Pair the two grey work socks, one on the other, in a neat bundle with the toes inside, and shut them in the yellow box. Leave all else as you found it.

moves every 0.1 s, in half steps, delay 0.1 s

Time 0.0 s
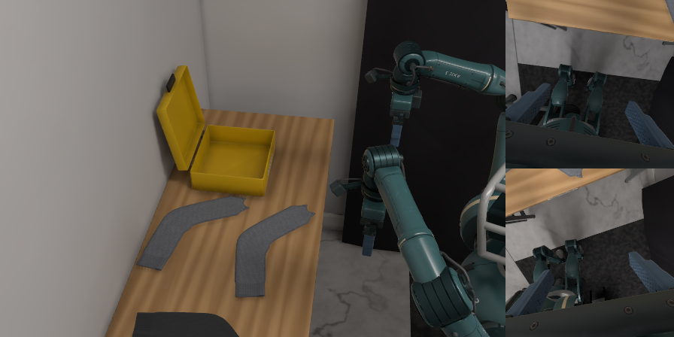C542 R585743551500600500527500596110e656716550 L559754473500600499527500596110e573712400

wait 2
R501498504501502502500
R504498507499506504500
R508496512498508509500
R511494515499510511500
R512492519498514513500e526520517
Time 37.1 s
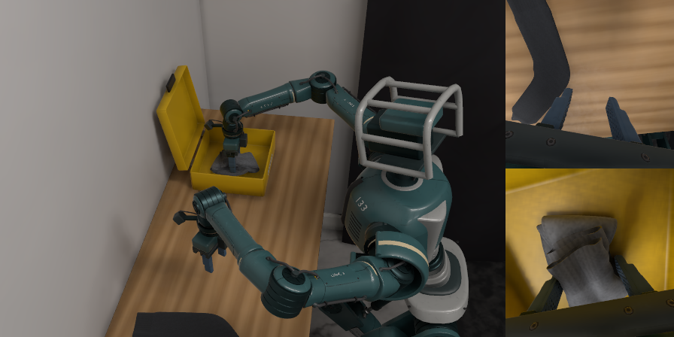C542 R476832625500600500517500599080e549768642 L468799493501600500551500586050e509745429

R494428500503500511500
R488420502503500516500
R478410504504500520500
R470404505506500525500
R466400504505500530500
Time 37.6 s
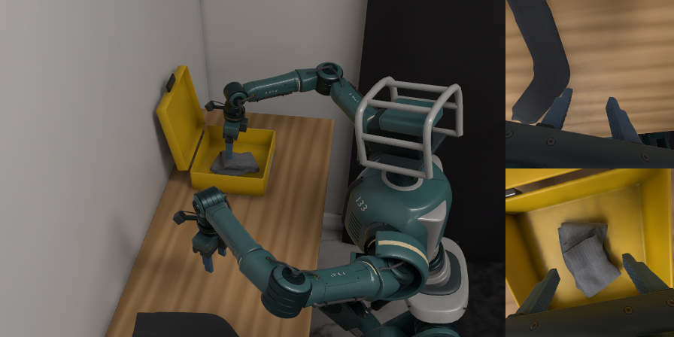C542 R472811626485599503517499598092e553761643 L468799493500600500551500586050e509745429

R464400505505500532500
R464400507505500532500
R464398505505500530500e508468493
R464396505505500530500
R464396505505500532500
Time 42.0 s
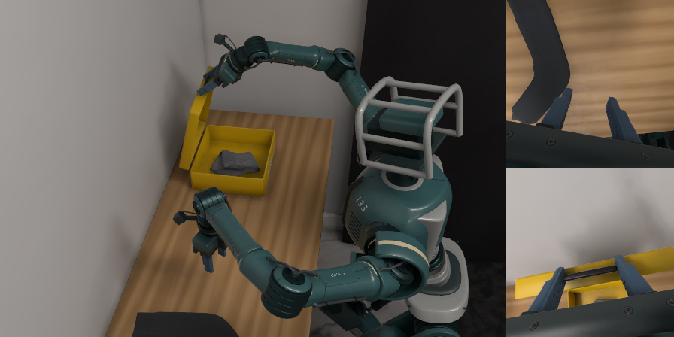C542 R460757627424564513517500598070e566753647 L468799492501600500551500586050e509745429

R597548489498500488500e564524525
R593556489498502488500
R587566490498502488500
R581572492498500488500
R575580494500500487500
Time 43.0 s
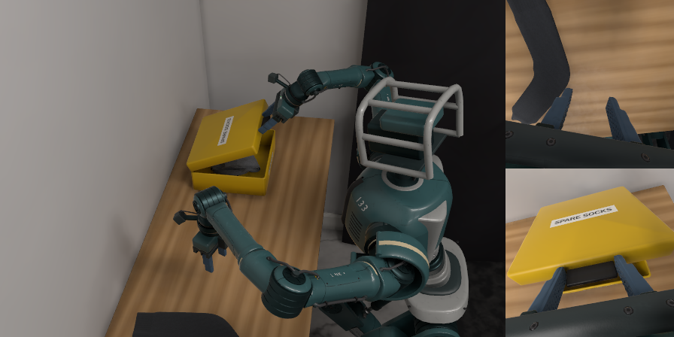C542 R502792620437577510516501599070e596774654 L468799493500600500551500586050e509745429

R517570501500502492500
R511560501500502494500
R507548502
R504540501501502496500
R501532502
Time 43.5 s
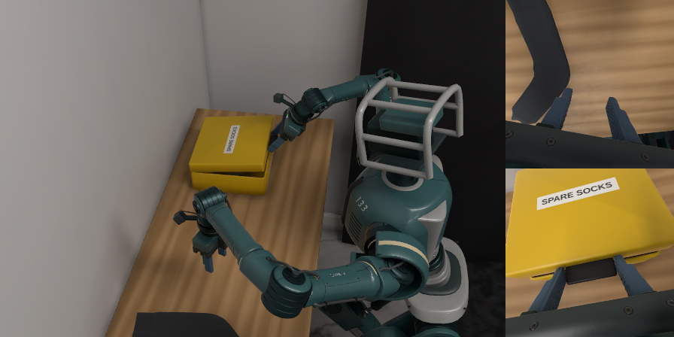C542 R507808619441580510516500599070e601778654 L468799493500600500551500586050e509745429

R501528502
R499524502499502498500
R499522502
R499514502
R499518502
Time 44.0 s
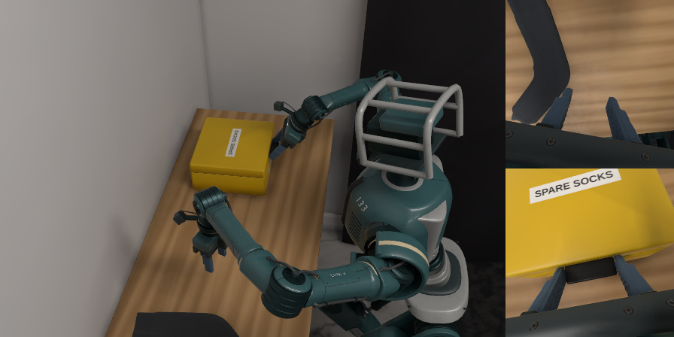C542 R507814619442581510516500599070e602778654 L468799492500600500551500586050e509745429

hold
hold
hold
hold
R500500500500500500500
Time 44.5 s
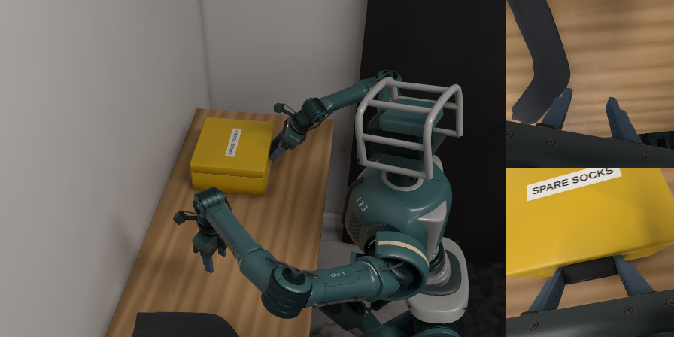C542 R507815619443581510516500599070e602778654 L468799493500600500551500586050e509745429

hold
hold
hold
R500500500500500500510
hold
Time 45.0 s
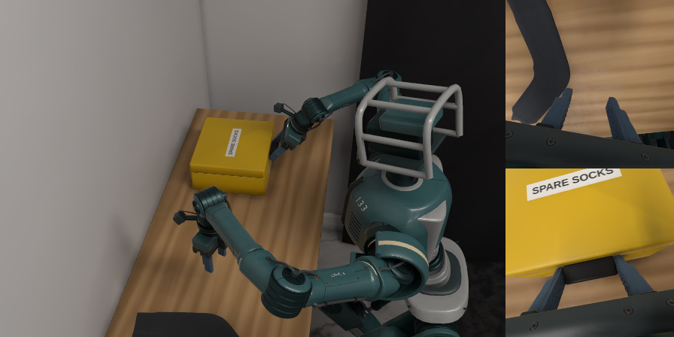C542 R507815619443581510516500599076e602778654 L468799493500600500551500586050e509745429

hold
hold
R500500500500500500520
R504492499499502498500
R508480500
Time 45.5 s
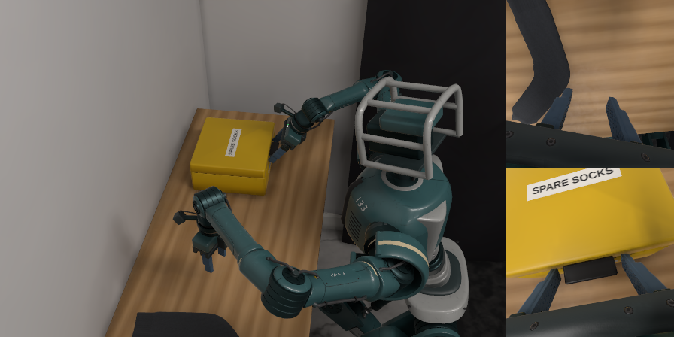C542 R508815619443582510517500599098e601778654 L468799493500600500551500586050e509745429

R512456498498502494500
R518434497497502489500
R518416497497502484500
R516410497498500480500
R513422496496500480500
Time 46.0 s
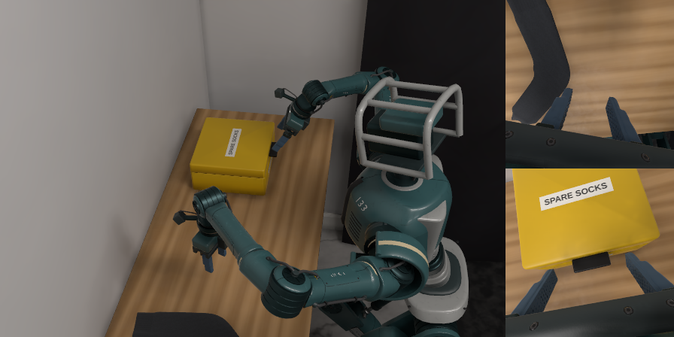C542 R512797618452588509518500598100e596774654 L468799493500600500551500586050e509745429

R510442497497500484500
R504468499
R500488500
hold
hold
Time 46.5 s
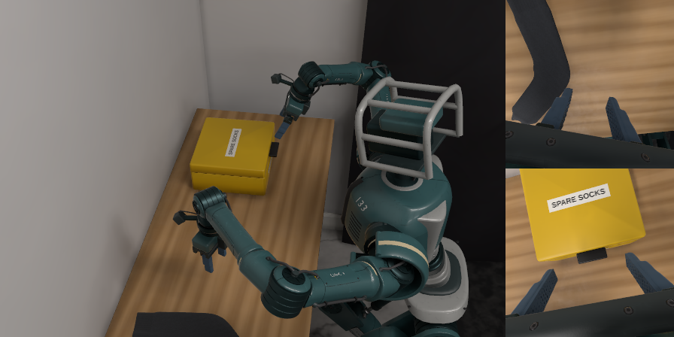C542 R513789618459591507518500598100e591770654 L468799493500600500551500586050e509745429

hold
hold
hold
hold
hold
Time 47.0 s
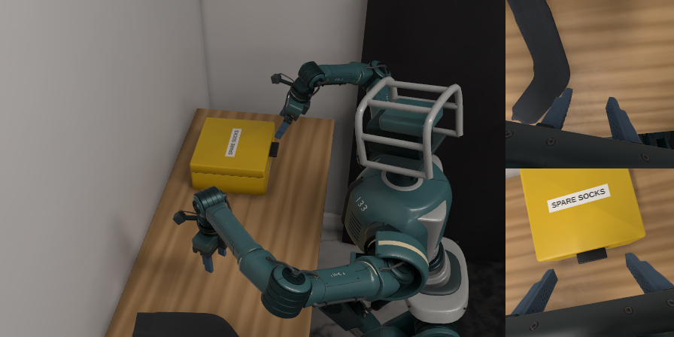C542 R513789618459591508518500598100e591770654 L468799493500600500551500586050e509745429

hold
